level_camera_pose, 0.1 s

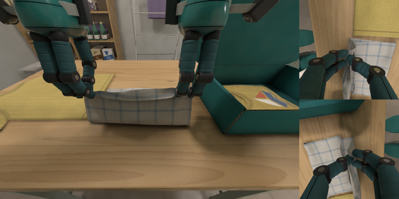R 69 109 168, 1 99 -10, -10 -10 -99, 0, tips 0 0 143, 12 14 144, -12 12 145. L -125 110 167, 0 99 -11, 0 11 99, 0, tips 0 3 145, 12 -10 147, -12 -11 147. Base. Head 0 40. Camera 209, 0 64 77, 100 0 0
R517527292501599490490490401000t500500500i500500500m500500500 L469528292500599489500511599000t500500500i500500500m500500500 B500500500 E500500

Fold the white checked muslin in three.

R517528296501599488489488401000t500515490i500492497m500485494 L469528295500599487500513599000t500478487i500518492m500518492
